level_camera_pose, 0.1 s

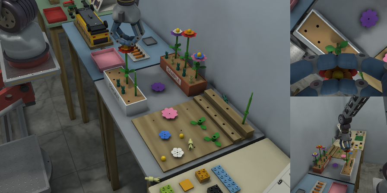R -62 509 909, -1 100 1, 94 1 -34, 0, tips 18 -8 130, 18 5 130, -18 6 130, -18 -6 129. Base. Camera 734, 0 64 77, 100 0 0
R485627477499600501594501466000t500500500i500500500m500500500r500500500 B500500500

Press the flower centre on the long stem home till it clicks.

R485626477500600501594501466000t500502499i500497499m500498499r500502499
